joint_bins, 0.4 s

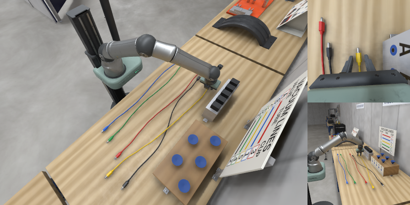R joints -4 56 29 70 -4 52 -72, 642 303 15, -3 37 -93, 100 8 0, 34. Torso joints 482. Base. Camera 793 -344 822, -37 34 -86, 74 67 -6

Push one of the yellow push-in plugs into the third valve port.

128 128 128 128 128 128 128 1 128 128 128 128
